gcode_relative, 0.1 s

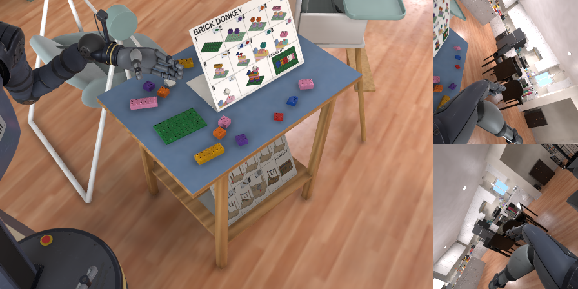R 495 -320 1154, 60 80 7, 80 -60 -5, 96, tips 15 -12 123, 21 106 124, 4 106 125, -13 107 122, -28 104 102. L 443 283 1118, 64 -76 7, -76 -62 23, 96, tips 15 12 123, 21 -106 124, 4 -106 125, -13 -107 122, -28 -104 102. Base. Camera 720 -607 1936, -9 63 -77, 99 14 -1

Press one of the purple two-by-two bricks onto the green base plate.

M100 (base) 12.0 0.1 0.7
